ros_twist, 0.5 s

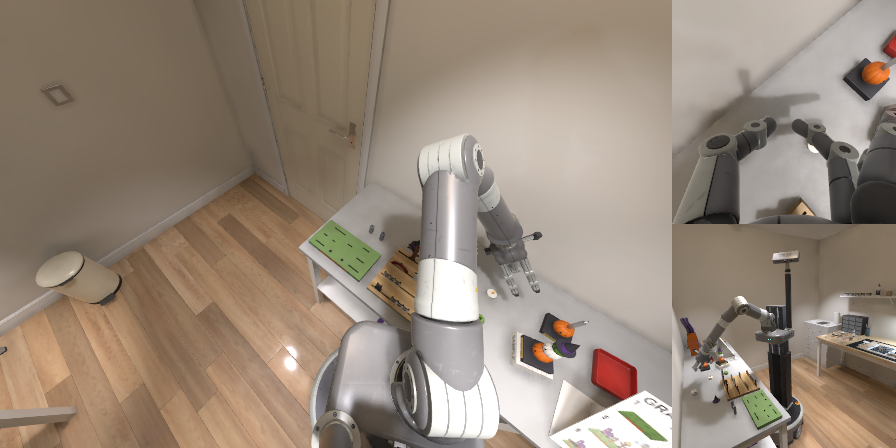R 569 -361 150, 17 -55 -82, -95 -30 0, 20, tips 0 -22 176, 30 124 157, 0 21 179, -30 122 159. Base. Camera 10 174 961, 56 14 -81, 25 -97 0

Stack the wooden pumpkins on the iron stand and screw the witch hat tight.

twist: {linear: {x: 0.114, y: 0.180, z: -0.035}, angular: {x: 0.01, y: 0.00, z: 0.26}}
gripper: {position: 0.066}
thumb: {thumb_x: 0.000, thumb_y: -0.024, thumb_z: 0.000}
index: {index_x: 0.000, index_y: 0.000, index_z: 0.000}
middle: {middle_x: 0.000, middle_y: 0.024, middle_z: 0.000}
ring: {ring_x: 0.000, ring_y: 0.000, ring_z: 0.000}
cmd_vel: {linear: {x: 0.000, y: 0.000}, angular: {z: 0.000}}
